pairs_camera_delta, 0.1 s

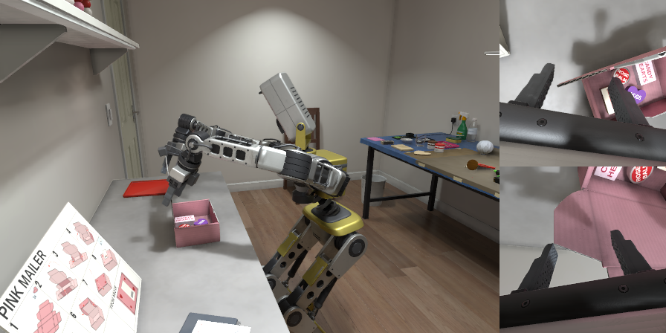R -313 23 1297, -32 94 -8, 71 18 -68, 70. L -245 96 1058, -45 81 38, 26 -29 92, 70. Base. Camera 1390, -2 -96 -29

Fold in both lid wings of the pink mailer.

R: position x=+6 y=+12 z=+10 rotation rx=+1.6 ry=-0.2 rz=-1.3 grip=-16 | L: position x=+8 y=+14 z=+2 rotation rx=-0.1 ry=+1.0 rz=-1.6 grip=-16 | base forward=+0 left=+0 turn_left=+0.0
